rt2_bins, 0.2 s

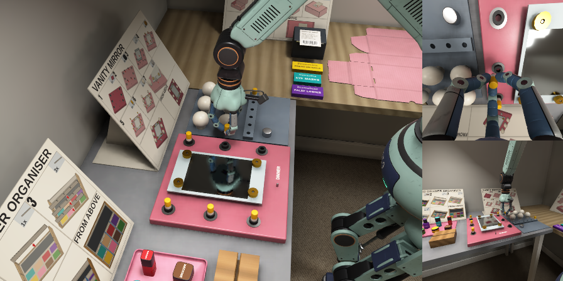R 502 -30 87, 0 -1 -100, 53 85 -1, 10, tips 0 -12 146, 12 7 147, -11 6 146. Base. Camera 407 822 841, 12 -72 -68, -99 -17 1

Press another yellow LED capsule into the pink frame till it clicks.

0 130 134 119 128 128 128 255 128 128 128 128 128 128 128 128 128 128 128 128
